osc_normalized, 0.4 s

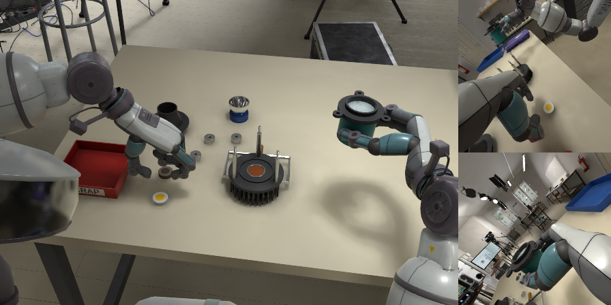R 684 -424 185, 56 80 -20, 82 -58 0, 58, tips 25 18 153, 30 96 154, 5 96 154. L 671 -43 39, 0 0 -100, 1 100 0, 22, tips 25 -29 133, 25 -88 135, 8 -54 92. Base. Camera -39 -234 746, 75 5 -66, 7 -100 0

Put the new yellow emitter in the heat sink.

[0.000, 0.000, 0.000, 0.000, 0.000, 0.000, 0.28, 0.000, 0.000, 0.000, 0.000, 0.000, 0.000, 0.000, 0.000, 0.000, -0.119, -0.005, -0.001, 0.000, 0.000, 0.000, 0.63, 0.000, 0.000, 0.000, -0.001, 0.000, 0.006, -0.002, 0.000, 0.007, 0.000, 0.000, 0.000]
